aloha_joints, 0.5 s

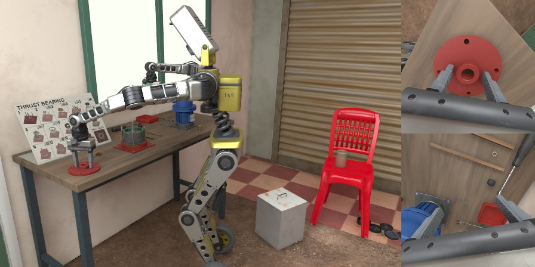R joints 88 68 -82 105 -89 96 -52, 420 -330 180, 0 0 -100, 100 0 0, 110. L joints 89 35 -119 51 -71 67 -81, 568 337 26, 0 0 -100, 100 -7 0, 60. Torso joints 405. Base. Camera -91 1579 591, 10 -95 -31, -99 -11 0
[1.549, 0.606, -2.076, 0.895, -1.244, 1.164, -1.413, 0.54, 1.542, 1.182, -1.434, 1.841, -1.550, 1.680, -0.915, 1.00, 0.405, 0.000, 0.000, 0.000]

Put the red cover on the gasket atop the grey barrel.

[1.545, 0.606, -2.076, 0.895, -1.245, 1.160, -1.412, 0.28, 1.542, 1.181, -1.434, 1.841, -1.550, 1.680, -0.915, 1.00, 0.405, 0.000, 0.000, 0.000]
